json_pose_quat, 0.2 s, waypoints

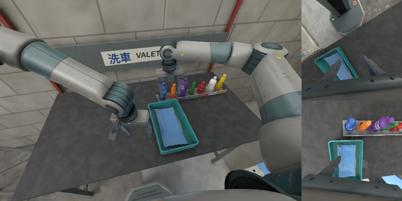R 580 -228 202, -7 -13 -99, -16 -98 14, 88. L 382 -17 191, 6 -16 -99, 35 93 -13, 88. Base. Head -12 48. Camera 134 -17 681, 65 -14 -75, -21 -98 0
{"right": {"position": [0.580, -0.228, 0.202], "rotation": [0.069, 0.994, -0.080, -0.029], "gripper": 0.088}, "left": {"position": [0.382, -0.017, 0.191], "rotation": [0.045, 0.177, 0.981, -0.073], "gripper": 0.088}, "base": [0.000, 0.000, 0.000], "head": [-0.209, 0.837]}

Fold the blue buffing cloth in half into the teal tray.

{"right": {"position": [0.559, -0.281, 0.219], "rotation": [0.054, 0.994, -0.094, -0.011], "gripper": 0.098}, "left": {"position": [0.398, 0.034, 0.202], "rotation": [0.031, 0.250, 0.967, -0.050], "gripper": 0.097}, "base": [0.000, 0.000, -0.001]}
